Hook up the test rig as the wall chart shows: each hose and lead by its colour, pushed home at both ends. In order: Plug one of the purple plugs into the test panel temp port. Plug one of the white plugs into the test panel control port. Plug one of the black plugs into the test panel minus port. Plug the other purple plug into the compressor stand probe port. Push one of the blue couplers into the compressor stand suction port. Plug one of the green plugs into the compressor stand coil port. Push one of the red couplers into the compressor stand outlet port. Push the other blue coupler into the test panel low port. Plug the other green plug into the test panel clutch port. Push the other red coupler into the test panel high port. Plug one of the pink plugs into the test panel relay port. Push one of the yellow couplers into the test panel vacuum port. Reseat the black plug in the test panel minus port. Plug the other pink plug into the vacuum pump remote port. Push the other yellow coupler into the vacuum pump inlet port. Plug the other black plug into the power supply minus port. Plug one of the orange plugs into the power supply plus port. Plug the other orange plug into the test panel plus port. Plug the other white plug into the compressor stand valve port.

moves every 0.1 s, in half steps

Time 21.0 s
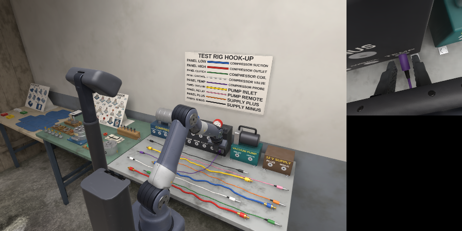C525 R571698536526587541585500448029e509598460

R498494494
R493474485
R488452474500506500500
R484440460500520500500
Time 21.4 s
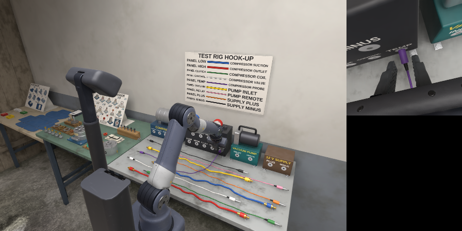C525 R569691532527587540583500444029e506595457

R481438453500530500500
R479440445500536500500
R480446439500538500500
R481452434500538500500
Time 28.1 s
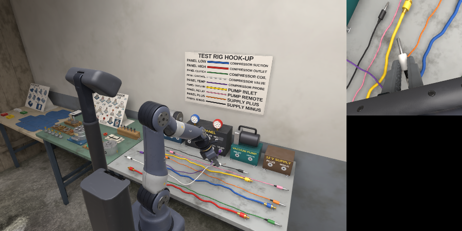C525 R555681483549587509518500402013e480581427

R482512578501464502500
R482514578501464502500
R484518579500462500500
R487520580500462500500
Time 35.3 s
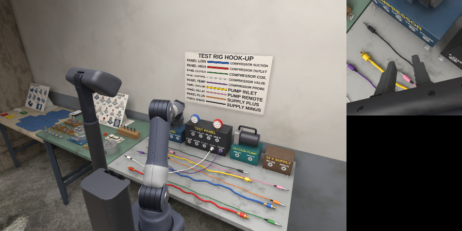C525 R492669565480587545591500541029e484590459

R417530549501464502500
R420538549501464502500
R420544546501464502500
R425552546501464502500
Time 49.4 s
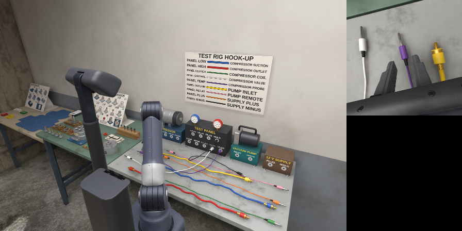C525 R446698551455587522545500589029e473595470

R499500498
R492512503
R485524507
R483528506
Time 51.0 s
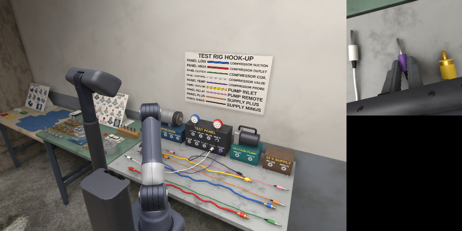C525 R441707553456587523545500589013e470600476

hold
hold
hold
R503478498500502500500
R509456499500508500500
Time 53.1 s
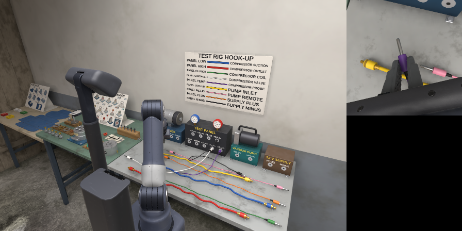C525 R477691560499587550600500502013e475590462

R547510515502538499500
R546510516500538500500
R545512518500538500500
R544514520500538500500
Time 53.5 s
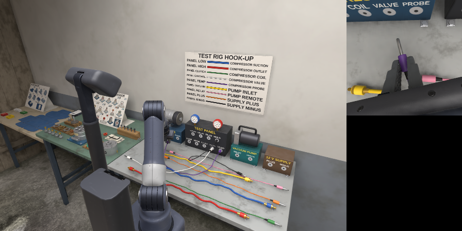C525 R488694564514587548596500471013e476593466

R541516523500538500500
R538516526500536500500
R530516524500528500500
R523512521500520500500
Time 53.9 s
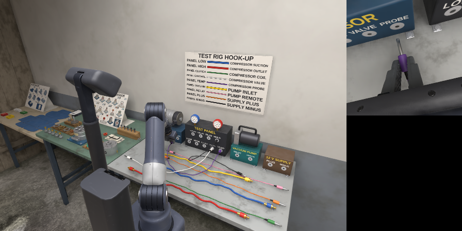C525 R495698570525587542586500449013e476598474

R512506511
R504500502502502499500
hold
hold
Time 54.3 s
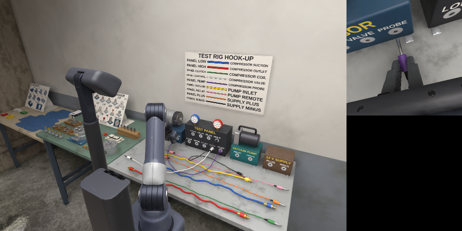C525 R496699571527587542585500447013e476600476

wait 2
R502498499
R503498501498500501500
R505498504
R503498505498500501500
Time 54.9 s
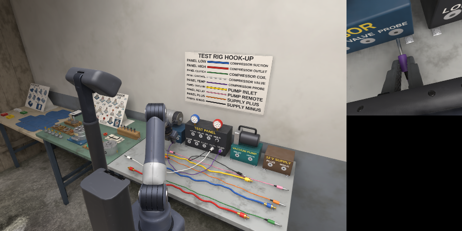C525 R497699572526587542585500447013e477600476

R503498505497500502500
R505498504
R506498506
R506498506
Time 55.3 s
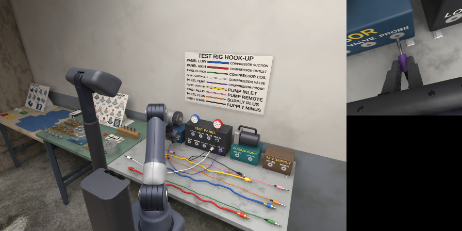C525 R497699573525588540585500447013e477601478

R506498506
R507498507
R507496507
R505496508
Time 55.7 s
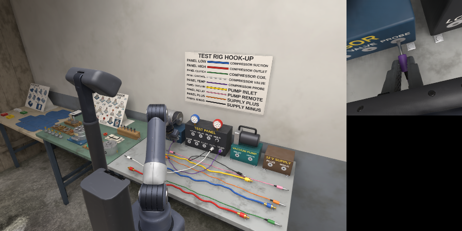C525 R499699575526588540585500447013e478602479

R505498508
R505498508
R505498508501500502500
R506498510
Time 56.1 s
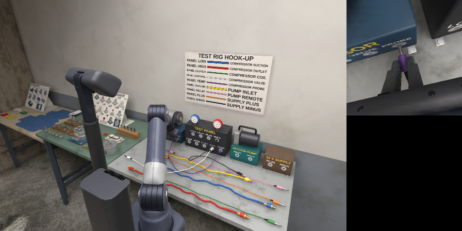C525 R500699577525588539584500446013e478604480

R508498512
R506498510
R508498512
R509498513
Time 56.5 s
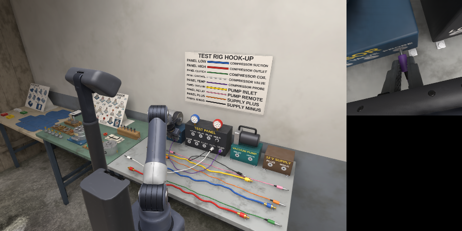C525 R500699578525589539584500446013e479605481

R510498515
R511498517
R509498513
R506498510
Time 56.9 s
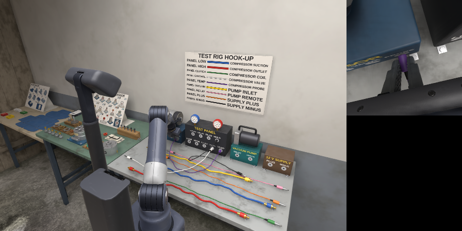C525 R502699580525589539585500447013e479606483

hold
R501498502
R498498497
hold
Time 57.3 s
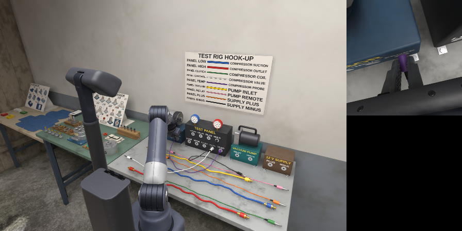C525 R502699580525588540585500447013e479606483

hold
hold
R498498497500500500516
hold
hold
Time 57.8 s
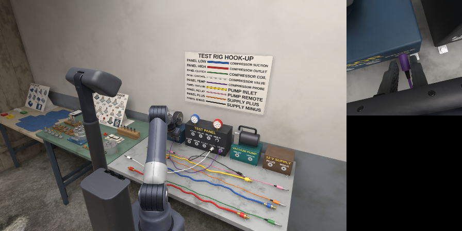C525 R501699580525588540584500446022e479606482

hold
R502496496
R498482489
R491462479500500500506
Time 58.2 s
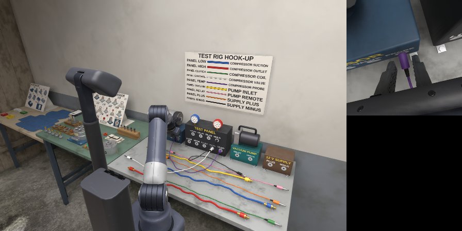C525 R501696579525588540585500447034e479605481

R487450468500488500500
R484450460502474499500
R485454455502466499500
R483458451500462500500
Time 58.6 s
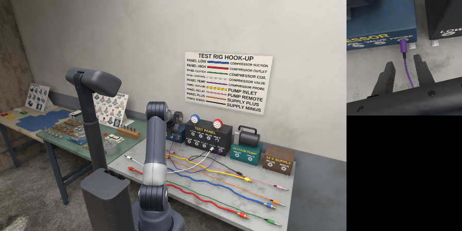C525 R498687572519588544592500461035e479596471

R484464449500464500500
R483468444500464500500
R481474441500462500500
R481478441500462500500
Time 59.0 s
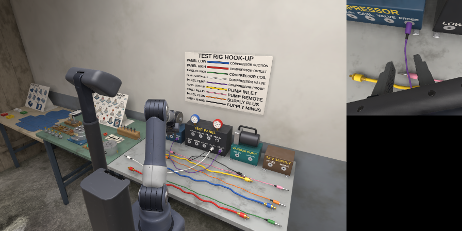C525 R493680559504588548600500491035e479589458

R481484441500464500500
R480488439500462500500
R482492438501462502500
R482496438501464502500
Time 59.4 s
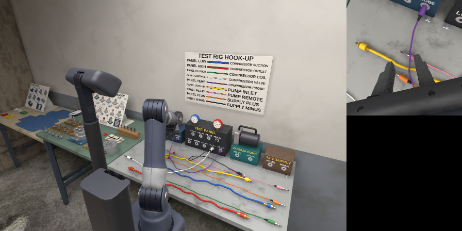C525 R489678546490587548598500519035e479584447

R479500438500464500500
R477504439500462500500
R477508439500462500500
R478514440500462500500
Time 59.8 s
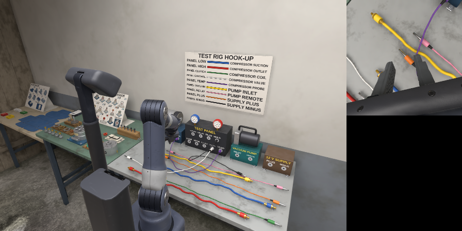C525 R484679533478587544589500545035e478582439

R476518444500462500500
R475524447500464500500
R475532450500462500500
R476538456500462500500
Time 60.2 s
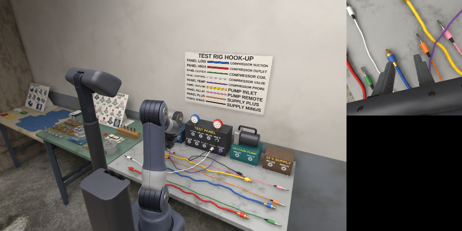C525 R478685522466587536573500569035e478582436

R476544466500464500500
R475548476500464500500
R477548486498470501500
R483542496500480500500
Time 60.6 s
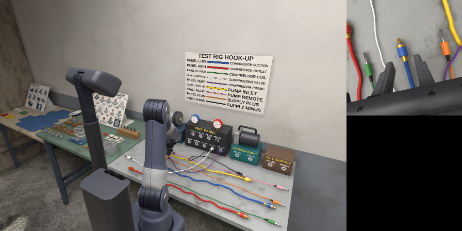C525 R473695518458587527555500584035e480584443

R490526499500490500500
hold
R500500500
hold
hold
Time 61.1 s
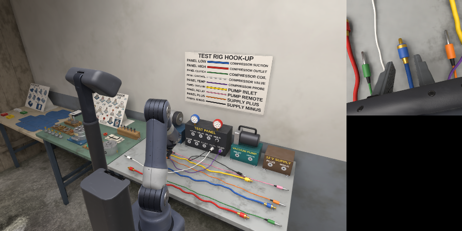C525 R472698518458587526552500585035e481585447

R494508502
R484520508500502500500
R480526510
R485526510
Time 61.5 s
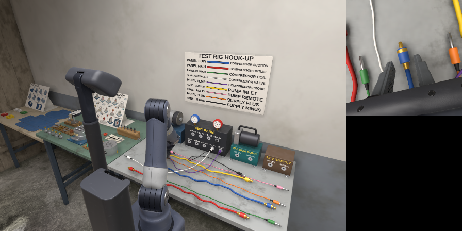C525 R469701520458587526553500585035e481586450

R490522506
R492518505
R494512502
R496506500
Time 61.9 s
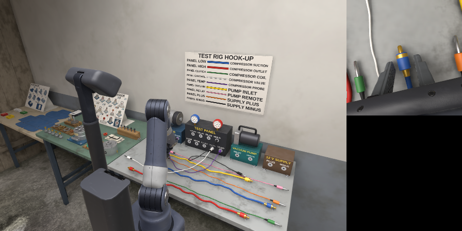C525 R467706521458587526553500585035e481587454

R497504499
R500502500
hold
R502500499501500502465
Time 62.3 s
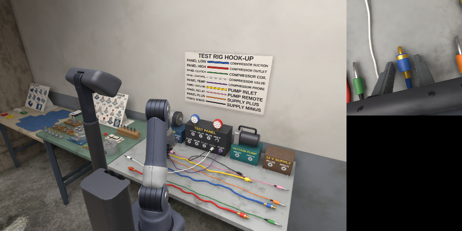C525 R467706521458587526553500585035e481588455

hold
hold
hold
hold
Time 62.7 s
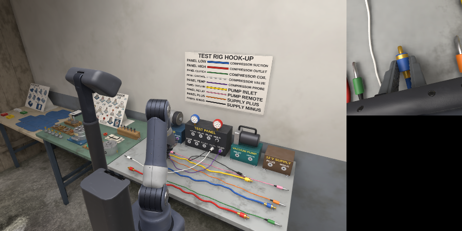C525 R467707521457586526553500585019e481588455

hold
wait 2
R500476500500502500500
R498452504500508500500
R495436510500518500500
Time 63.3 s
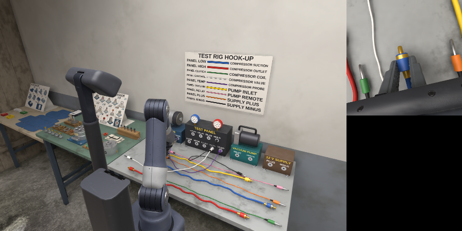C525 R466700522459587528557500582019e480586451

R491430520500530500500
R486434533500536500500
R480442544500536500500
R476454556501536502500
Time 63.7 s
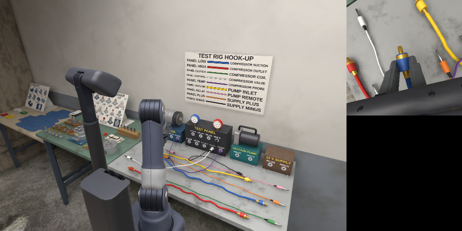C525 R464688529466587536574500568019e476583442

R476464563501536502500
R475476568500536500500
R474484571500536500500
R474492571501536502500
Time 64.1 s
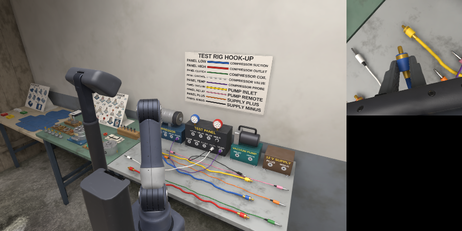C525 R457682546479587545590500543019e473584447

R476498570503536501500
R479504571503536501500
R479508571501536502500
R482510571501538502500
